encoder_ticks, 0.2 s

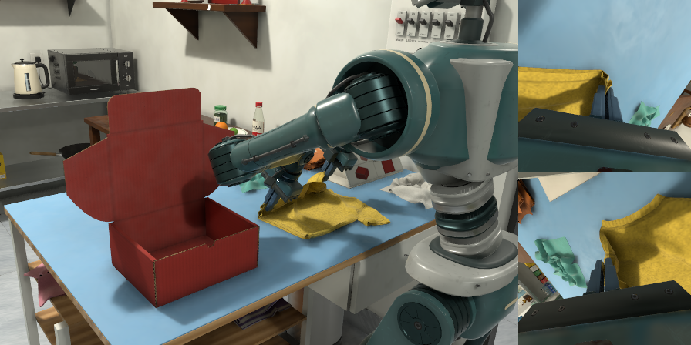R joints 84 43 -112 105 -131 54 -9, 513 -175 71, 46 7 -89, -89 3 -46, 4. L joints 60 22 -88 95 33 -80 172, 499 61 38, 47 7 -88, 88 5 47, 3. Torso joints 440. Base. Camera -428 869 570, 72 -60 -33, -63 -78 3
3001,2541,774,3245,558,2661,1945,4,2727,2303,1045,3134,2420,1134,4007,3,440,0,0,2048

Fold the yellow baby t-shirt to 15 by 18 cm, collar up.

2964,2565,781,3292,458,2675,2056,0,2676,2307,1079,3157,2342,1115,4004,0,440,0,0,2048
